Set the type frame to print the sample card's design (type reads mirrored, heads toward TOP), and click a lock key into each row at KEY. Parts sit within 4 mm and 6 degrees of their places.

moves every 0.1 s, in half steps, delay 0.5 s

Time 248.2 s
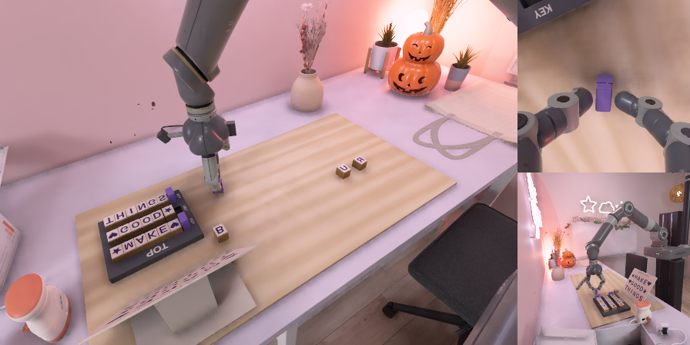C542 R466611372501600497489503599021t500477676i530624657m500521678r470622659e517476320

Rt500505500m500495500r500503497
Rt500501499m500497499
Rt500503499i500495505m500495498r500500499
Ri500493506r500498502
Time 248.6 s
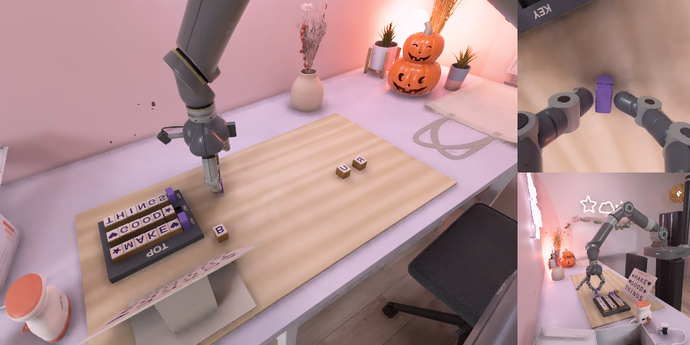C542 R466611372500600497489503599018t500478676i530624657m500520678r470622660e516476321

Rt500505499i500493506m500494498r500497502
Ri500494505r500498501
Ri500494504
hold
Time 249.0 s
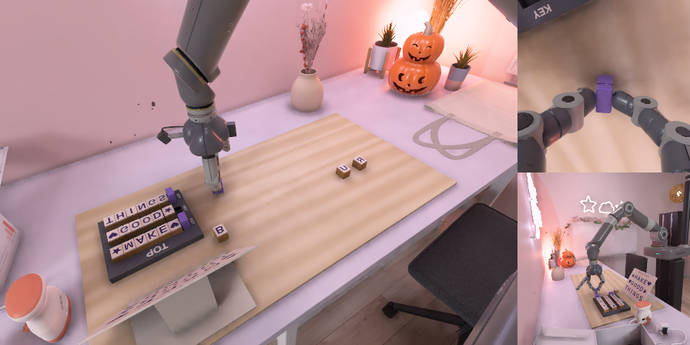C542 R466611372500600497489503599013t500481676i530624657m500517678r470621661e516476321

R500496500
R500472500i500495503r500504497
R497448497500504500500e516470488
R485436484500526503500
